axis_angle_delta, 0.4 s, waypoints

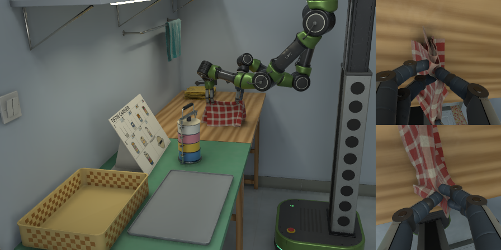R 484 -72 142, 13 -18 -97, -7 -98 17, 0, tips 0 -2 146, 12 9 149, -12 21 144. L 638 -69 142, -3 -18 -98, 0 -98 18, 1, tips 0 4 144, 12 -20 144, -12 -8 148. Base. Camera 176 2124 787, 25 -91 -33, -97 -26 -4

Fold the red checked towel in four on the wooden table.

right position: 0.0 -8.0 0.7; rotation: -0.99 -0.12 0.04 9.6; gripper: 0.1; thumb: 0.0 1.8 -1.0; index: 0.0 -2.2 -1.0; middle: 0.0 -0.1 -0.1
left position: 0.0 -8.2 0.7; rotation: -0.98 -0.17 0.08 9.9; gripper: 0.0; thumb: 0.0 -1.4 -0.8; index: 0.0 0.0 -0.1; middle: 0.0 1.9 -0.8
base: 0.0 0.0 0.0
